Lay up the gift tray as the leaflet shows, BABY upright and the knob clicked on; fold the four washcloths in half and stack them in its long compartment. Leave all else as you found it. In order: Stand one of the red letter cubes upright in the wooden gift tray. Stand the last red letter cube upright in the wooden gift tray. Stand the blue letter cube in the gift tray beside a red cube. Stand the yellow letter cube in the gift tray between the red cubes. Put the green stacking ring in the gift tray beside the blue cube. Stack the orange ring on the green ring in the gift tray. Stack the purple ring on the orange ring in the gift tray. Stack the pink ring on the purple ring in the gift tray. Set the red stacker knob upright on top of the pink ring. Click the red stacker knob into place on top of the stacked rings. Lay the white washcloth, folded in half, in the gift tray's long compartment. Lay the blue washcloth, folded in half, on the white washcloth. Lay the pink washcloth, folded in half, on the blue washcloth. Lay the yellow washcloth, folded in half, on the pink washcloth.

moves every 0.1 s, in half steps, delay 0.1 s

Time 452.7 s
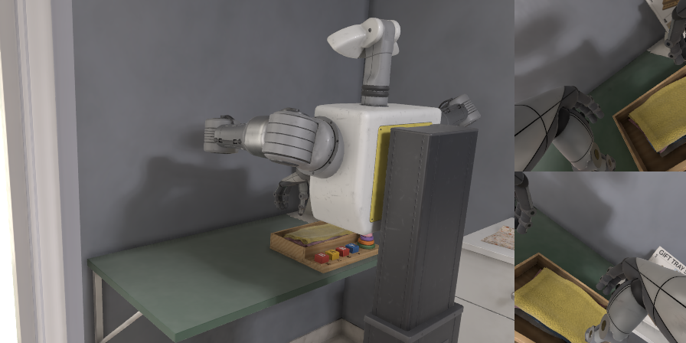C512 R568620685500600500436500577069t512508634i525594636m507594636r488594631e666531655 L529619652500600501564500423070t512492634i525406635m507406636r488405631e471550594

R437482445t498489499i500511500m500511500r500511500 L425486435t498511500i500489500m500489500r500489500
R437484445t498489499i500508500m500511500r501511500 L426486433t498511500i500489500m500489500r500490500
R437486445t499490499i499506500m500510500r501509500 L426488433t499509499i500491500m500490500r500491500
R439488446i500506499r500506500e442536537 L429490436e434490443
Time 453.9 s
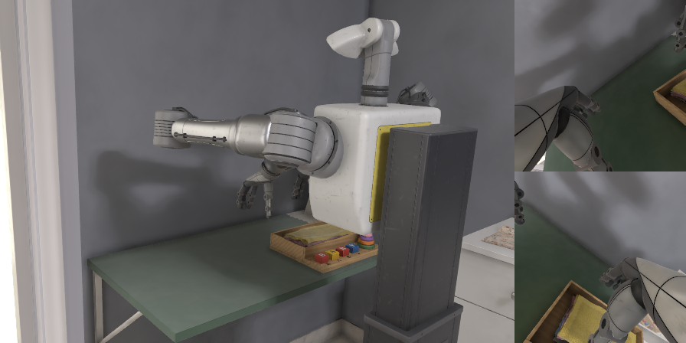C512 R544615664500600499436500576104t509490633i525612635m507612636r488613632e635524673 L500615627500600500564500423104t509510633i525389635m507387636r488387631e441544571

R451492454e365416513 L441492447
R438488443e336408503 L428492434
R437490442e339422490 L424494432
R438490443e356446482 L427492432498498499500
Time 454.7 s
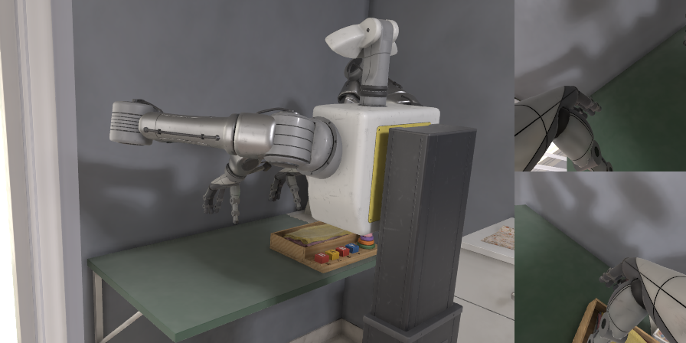C512 R521612645500600499436501577104t509490633i525612635m507612636r488613632e587502671 L473612604501600500564499424104t509510633i525389635m507387636r488387631e422536539

R462496463e458526500 L453496457
R472496473 L466498467
R480498479 L477496476
R488498488 L488496485
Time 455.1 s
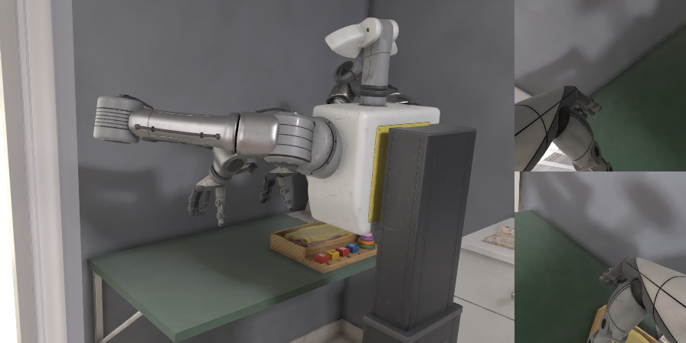C512 R513612638501600499436501577104t509490633i525612635m507612636r488613632e578507671 L464612596501600499564499424104t509510633i525389635m507387636r488387631e418533523

hold
hold
hold
hold
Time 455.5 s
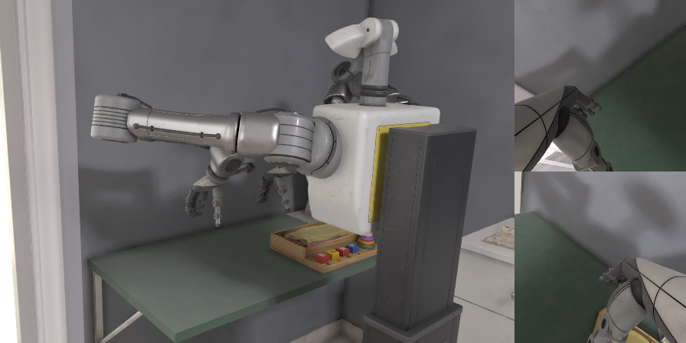C512 R512612637500600499436501576104t509490633i525612635m507612636r488613632e575507670 L463612594501600499565499424104t509510633i525389635m507387636r488387631e418532520

hold
R503500499 L503500502
R504500500
hold
hold
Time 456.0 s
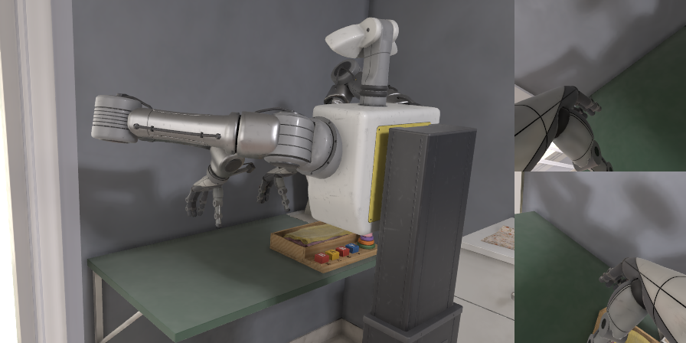C512 R512612637500600499436501576104t509490633i525612635m507612636r488613632e576507671 L463612595501600499565499424104t509510633i525389635m507387636r488387631e418532520

hold
hold
hold
hold
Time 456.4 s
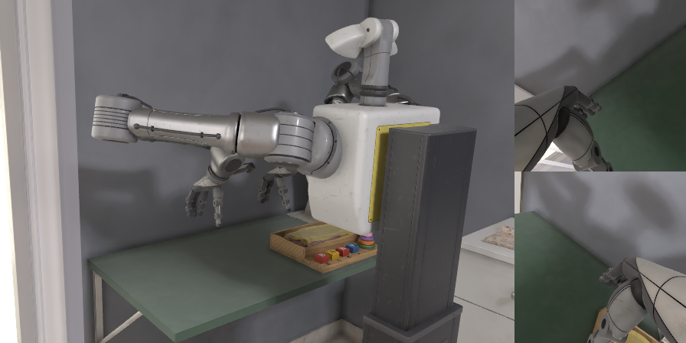C512 R513612637500600499436501576104t509490633i525612635m507612636r488613632e576507671 L463612595501600499565499424104t509510633i525389635m507387636r488387631e418532520

hold
hold
hold
hold
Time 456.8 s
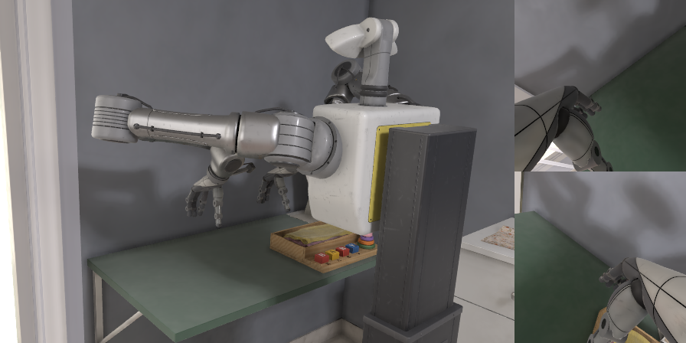C512 R513612637500600499436501576104t509490633i525612635m507612636r488613632e576507671 L463612595501600499565499424104t509510633i525389635m507387636r488387631e418532520

done
